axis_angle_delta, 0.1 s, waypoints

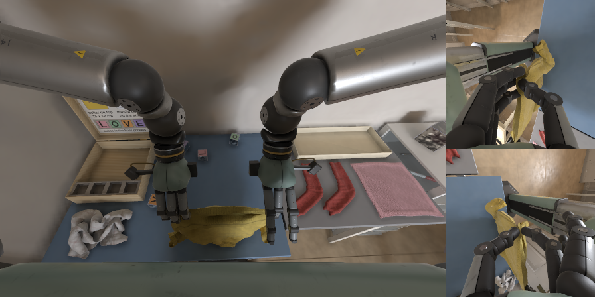R 262 -118 1091, -52 -2 -85, -85 -3 52, 1, tips 0 -11 144, 23 77 145, 0 8 146, -23 78 145. L 255 109 1091, -52 -2 -86, 85 4 -52, 0, tips 0 4 143, 23 -2 144, 0 -14 149, -23 -3 145. Base. Head 0 52. Camera 130 0 1507, 61 0 -79, 0 -100 0

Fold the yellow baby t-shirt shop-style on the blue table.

right position: 3.4 -0.1 -3.1; rotation: -0.10 -0.99 -0.04 1.6; gripper: 0.0; thumb: 0.0 0.9 -0.4; index: 0.0 0.0 0.0; middle: 0.0 -1.5 -0.7; ring: 0.0 0.1 0.0
left position: 3.4 0.0 -3.1; rotation: 0.19 -0.96 -0.23 0.8; thumb: 0.0 -0.7 -0.3; index: 0.0 -0.1 0.0; middle: 0.0 1.2 -0.5; ring: 0.0 0.0 0.0
base: 0.0 0.0 0.0
head: 0.0 0.6
